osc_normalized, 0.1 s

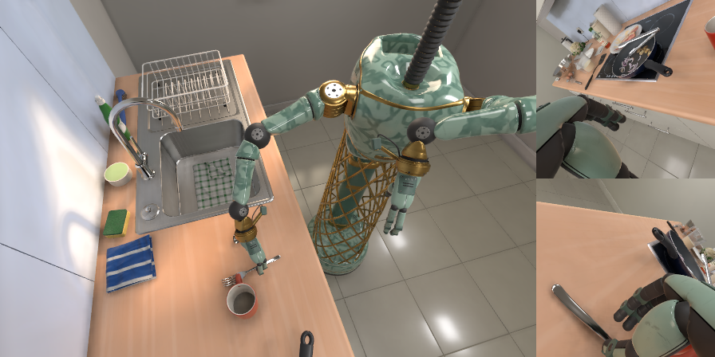R 465 -330 935, 9 -3 -100, 78 62 5, 20, tips 13 23 104, 18 56 106, 3 56 105. L 351 -20 1183, 0 0 -100, -100 0 0, 81, tips 13 10 103, 18 -89 104, 3 -89 105. Camera 691 -212 1771, -54 -16 -83, -22 98 -4

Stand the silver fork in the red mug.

[0.007, 0.005, -0.036, 0.000, 0.000, 0.000, 0.49, 0.000, 0.000, 0.000, 0.000, 0.000, 0.000, 0.000, 0.000, 0.000, 0.000, 0.000, 0.000, 0.000, 0.000, 0.000, -1.00, 0.000, 0.000, 0.000, 0.000, 0.000, 0.000, 0.000, 0.000, 0.000]
